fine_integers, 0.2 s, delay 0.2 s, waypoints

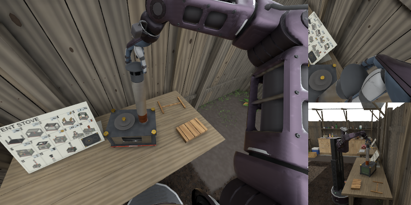R 507 -26 1248, -4 4 -100, 80 60 -1, 73, tips 12 -3 105, 20 85 105, 6 82 105, -8 36 48, -18 35 43. Base. Head -11 46. Camera 130 -18 1434, 68 -14 -72, -20 -98 0
50722,-2588,124796,-13800,-27660,-246,7346,1225,-279,10471,2041,8470,10525,552,8184,10539,-814,3576,4753,-1835,3507,4288,0,0,0,-2003,8008

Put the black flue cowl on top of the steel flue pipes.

50720,-2589,124577,-13797,-27659,-239,7622,1236,-496,10467,2039,8694,10519,551,8364,10535,-819,3588,4739,-1771,3363,4426,-5,18,3,-2043,8008
